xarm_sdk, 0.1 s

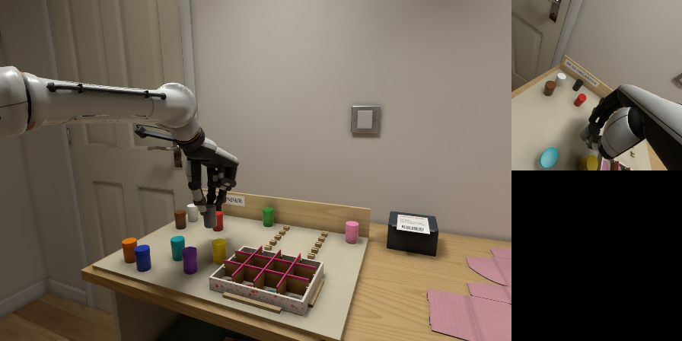R 624 -19 143, 0 -1 -100, 100 -3 0, 25, tips 21 43 176, 35 89 178, 9 88 177, -14 60 80, -31 59 73. Base. Camera -26 -471 410, 88 42 -22, 43 -90 -2
arm.set_servo_cartesian([624.0, -18.9, 143.4, 180.0, 0.3, 88.5])
arm.set_gripper_position(154)
arm.move_thumb(21.2, 42.5, 176.4)
arm.move_index(34.7, 88.6, 178.4)
arm.move_middle(8.6, 88.4, 177.4)
arm.move_ring(-14.1, 59.7, 80.3)
arm.move_little(-31.1, 59.4, 72.6)
base.move(0.0, 0.0, 0.0)

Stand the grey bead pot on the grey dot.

arm.set_servo_cartesian([601.5, -67.4, 148.5, 180.0, 0.3, 96.5])
arm.set_gripper_position(59)
arm.move_thumb(26.0, 77.4, 164.4)
arm.move_index(31.3, 69.8, 172.4)
arm.move_middle(7.7, 73.8, 171.5)
arm.move_ring(-14.2, 61.1, 79.5)
arm.move_little(-30.2, 58.9, 72.8)
